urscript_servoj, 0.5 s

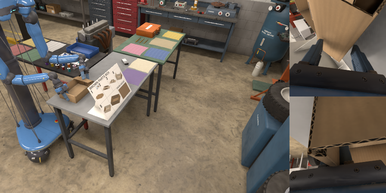R joints -36 7 90 -19 -71 36, 520 17 26, 53 0 -85, -3 100 -1, 13. L joints 30 0 97 53 -82 -14, 514 264 78, 57 -58 -58, -2 70 -72, 67. Torso joints 755. Base. Camera 1580 -881 1093, -29 72 -62, 91 42 6
servoj([-0.6235, 0.1163, 1.5744, -0.3284, -1.2396, 0.6290]) # right
rq_move(218) # right
servoj([0.5240, -0.0017, 1.6895, 0.9192, -1.4374, -0.2459]) # left
rq_move(73) # left
set_torso([0.755])
set_base([0.000, 0.000, 0.0000])

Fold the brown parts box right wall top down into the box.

servoj([-0.6329, 0.1152, 1.5478, -0.3589, -1.2109, 0.6555]) # right
rq_move(231) # right
servoj([0.4302, -0.0362, 1.7547, 0.7813, -1.3693, -0.2114]) # left
